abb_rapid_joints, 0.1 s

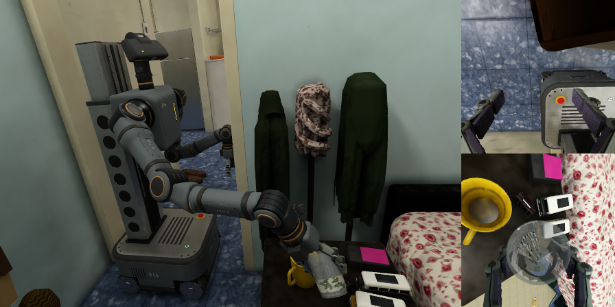R joints 44 33 49 42 -68 80, 690 -486 550, 56 10 -82, 81 -26 52, 65. L joints -16 0 131 0 -115 0, 322 216 470, 0 0 -100, 0 -100 0, 106. Torso joints 363. Camera 583 -977 1060, -19 91 -37, 98 17 -10
T_ROB_R: MoveAbsJ [43.6,33.2,49.4,41.9,-67.6,80.2], vmax, fine, tool0;
T_ROB_R: g_MoveTo 65.4;
T_ROB_L: MoveAbsJ [-16.3,0.0,130.9,0.0,-114.6,0.0], vmax, fine, tool0;
T_ROB_L: g_MoveTo 106.0;
Set_torso [363.2];

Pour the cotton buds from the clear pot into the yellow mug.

T_ROB_R: MoveAbsJ [42.1,33.1,50.0,40.4,-65.1,79.8], vmax, fine, tool0;
T_ROB_R: g_MoveTo 48.1;
